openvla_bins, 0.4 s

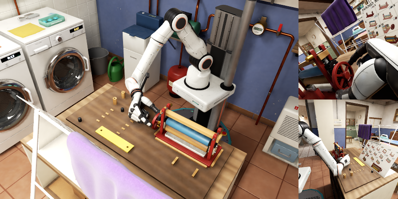R 28 100 1196, 71 64 -28, -57 28 -77, 56, tips 21 13 177, 21 117 178, 9 64 89, -14 61 79, -31 60 72. Base. Camera 909, 2 -77 -64

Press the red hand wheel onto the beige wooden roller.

128 128 128 128 128 128 114 128 124 129 128 132 128 128 128 128 128 128 128 128 128 128 128 128 128
